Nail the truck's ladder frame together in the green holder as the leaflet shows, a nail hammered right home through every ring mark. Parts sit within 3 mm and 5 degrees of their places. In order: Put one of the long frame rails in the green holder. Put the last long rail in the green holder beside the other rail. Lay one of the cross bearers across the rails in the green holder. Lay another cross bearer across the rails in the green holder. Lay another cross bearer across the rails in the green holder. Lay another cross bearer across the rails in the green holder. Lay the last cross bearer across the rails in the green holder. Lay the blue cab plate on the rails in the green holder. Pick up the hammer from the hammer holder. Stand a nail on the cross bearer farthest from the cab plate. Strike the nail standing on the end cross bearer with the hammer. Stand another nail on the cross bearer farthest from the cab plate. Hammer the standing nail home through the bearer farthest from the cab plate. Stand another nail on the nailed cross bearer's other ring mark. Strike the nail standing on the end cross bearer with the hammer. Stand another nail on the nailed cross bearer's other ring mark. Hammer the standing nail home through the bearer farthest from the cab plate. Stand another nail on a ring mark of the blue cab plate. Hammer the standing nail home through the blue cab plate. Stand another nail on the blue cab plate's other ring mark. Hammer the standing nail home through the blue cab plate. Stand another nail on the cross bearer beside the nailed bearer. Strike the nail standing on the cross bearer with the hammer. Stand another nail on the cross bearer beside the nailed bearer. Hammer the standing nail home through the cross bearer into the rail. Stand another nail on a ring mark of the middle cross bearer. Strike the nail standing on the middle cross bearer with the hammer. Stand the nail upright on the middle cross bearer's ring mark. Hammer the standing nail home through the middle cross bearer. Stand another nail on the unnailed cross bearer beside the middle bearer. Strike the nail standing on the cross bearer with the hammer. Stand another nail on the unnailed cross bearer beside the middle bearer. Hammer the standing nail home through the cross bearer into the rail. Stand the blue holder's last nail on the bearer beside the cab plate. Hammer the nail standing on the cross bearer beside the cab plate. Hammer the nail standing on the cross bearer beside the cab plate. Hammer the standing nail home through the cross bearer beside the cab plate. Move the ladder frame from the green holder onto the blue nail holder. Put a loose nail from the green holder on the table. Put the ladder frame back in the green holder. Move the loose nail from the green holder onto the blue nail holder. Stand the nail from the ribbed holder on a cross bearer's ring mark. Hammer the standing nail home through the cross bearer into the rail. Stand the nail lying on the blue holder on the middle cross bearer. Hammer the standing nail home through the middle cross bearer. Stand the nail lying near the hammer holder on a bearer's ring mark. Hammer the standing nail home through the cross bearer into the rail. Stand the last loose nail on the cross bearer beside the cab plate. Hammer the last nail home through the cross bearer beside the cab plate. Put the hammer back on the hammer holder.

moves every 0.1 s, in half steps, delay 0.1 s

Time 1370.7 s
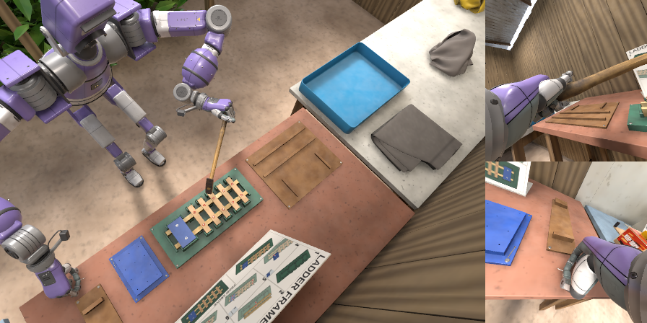C565 R391741256513599505532500405000t518540606i520551608m507544566r490542559e315681319 L508720388564561453431572501000t564404579i522463562m505459552r488459547e490678472

R500454500m500500501r500500501
R500460502
R500478500
R500492500m500500501r500499501
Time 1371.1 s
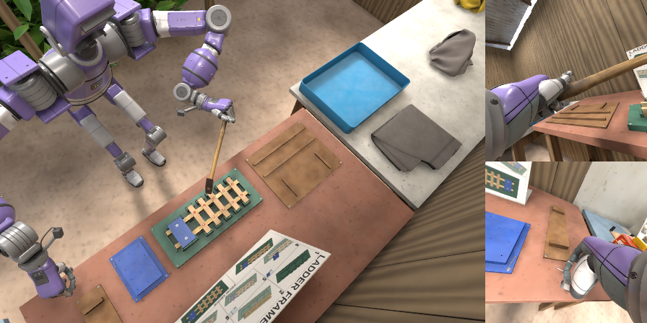C565 R391733256513599504531500405000t518540606i519551608m507544567r490542559e314681319 L508720389564561453431572501000t564404579i522463562m505459552r488459547e490678472

R500498500
hold
R504498500 L500498500498500504500
R523492507500498500500 L500498498500502516500e496502518
